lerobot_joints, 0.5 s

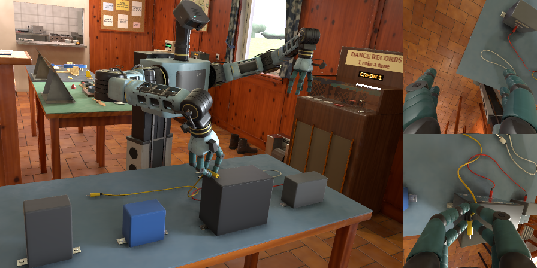R joints 103 69 -104 81 117 -86 -67, 495 -364 180, -2 39 -92, 22 90 38, 0, tips 19 -7 130, 19 6 131, -19 11 131, -19 -12 131. L joints 113 49 -83 84 -77 115 -52, 487 277 359, 0 0 -100, 0 -100 0, 112, tips 19 66 131, 19 -66 131, -19 -66 131, -19 66 131. Torso joints 725. Base. Camera 1027 -1140 571, -56 77 -29, 79 61 9
{"right_j1.pos": 103.3, "right_j2.pos": 69.1, "right_j3.pos": -103.6, "right_j4.pos": 81.3, "right_j5.pos": 117.4, "right_j6.pos": -85.8, "right_j7.pos": -66.8, "right_grip.pos": 0, "right_thumb_x.pos": 18.6, "right_thumb_y.pos": -7.0, "right_thumb_z.pos": 130.4, "right_index_x.pos": 18.6, "right_index_y.pos": 6.1, "right_index_z.pos": 130.6, "right_middle_x.pos": -18.6, "right_middle_y.pos": 11.2, "right_middle_z.pos": 131.0, "right_ring_x.pos": -18.6, "right_ring_y.pos": -12.0, "right_ring_z.pos": 131.2, "left_j1.pos": 112.9, "left_j2.pos": 49.2, "left_j3.pos": -82.9, "left_j4.pos": 83.6, "left_j5.pos": -76.7, "left_j6.pos": 115.5, "left_j7.pos": -51.5, "left_grip.pos": 100, "left_thumb_x.pos": 18.6, "left_thumb_y.pos": 66.1, "left_thumb_z.pos": 131.0, "left_index_x.pos": 18.6, "left_index_y.pos": -66.1, "left_index_z.pos": 131.0, "left_middle_x.pos": -18.6, "left_middle_y.pos": -66.1, "left_middle_z.pos": 131.0, "left_ring_x.pos": -18.6, "left_ring_y.pos": 66.1, "left_ring_z.pos": 131.0, "t1.pos": 724.6, "forward.pos": 0.0, "left.pos": 0.0, "turn_left.pos": 0.0}

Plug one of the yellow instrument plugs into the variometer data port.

{"right_j1.pos": 102.8, "right_j2.pos": 69.2, "right_j3.pos": -103.7, "right_j4.pos": 81.4, "right_j5.pos": 117.1, "right_j6.pos": -85.2, "right_j7.pos": -66.9, "right_grip.pos": 0, "right_thumb_x.pos": 18.6, "right_thumb_y.pos": -5.1, "right_thumb_z.pos": 129.6, "right_index_x.pos": 18.6, "right_index_y.pos": 2.2, "right_index_z.pos": 129.1, "right_middle_x.pos": -18.6, "right_middle_y.pos": 6.7, "right_middle_z.pos": 129.4, "right_ring_x.pos": -18.6, "right_ring_y.pos": -6.9, "right_ring_z.pos": 129.7, "left_j1.pos": 112.8, "left_j2.pos": 49.0, "left_j3.pos": -83.0, "left_j4.pos": 83.4, "left_j5.pos": -76.8, "left_j6.pos": 115.5, "left_j7.pos": -51.6, "left_grip.pos": 100, "left_thumb_x.pos": 18.6, "left_thumb_y.pos": 66.1, "left_thumb_z.pos": 131.0, "left_index_x.pos": 18.6, "left_index_y.pos": -66.1, "left_index_z.pos": 131.0, "left_middle_x.pos": -18.6, "left_middle_y.pos": -66.1, "left_middle_z.pos": 131.0, "left_ring_x.pos": -18.6, "left_ring_y.pos": 66.1, "left_ring_z.pos": 131.0, "t1.pos": 724.6, "forward.pos": -0.1, "left.pos": 0.0, "turn_left.pos": 0.0}
